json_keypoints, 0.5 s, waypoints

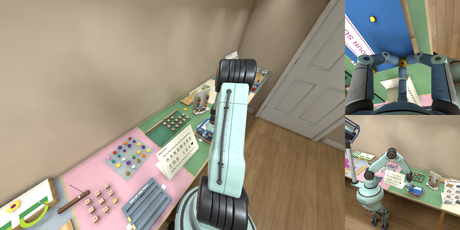R 194 -422 51, 0 -1 -100, -65 76 -1, 17, tips 0 -17 131, 15 8 132, -13 7 131. Base. Camera 28 149 741, 51 -54 -67, -73 -69 0
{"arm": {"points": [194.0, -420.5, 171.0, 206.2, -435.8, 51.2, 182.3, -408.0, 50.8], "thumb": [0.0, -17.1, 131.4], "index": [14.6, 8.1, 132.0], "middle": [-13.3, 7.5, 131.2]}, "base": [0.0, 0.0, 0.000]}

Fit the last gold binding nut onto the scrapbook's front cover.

{"arm": {"points": [195.0, -420.5, 171.1, 200.4, -431.7, 51.2, 189.8, -412.9, 51.0], "thumb": [0.0, -15.3, 130.1], "index": [10.6, 7.4, 129.8], "middle": [-9.1, 4.3, 128.9]}, "base": [0.0, -0.2, 0.000]}
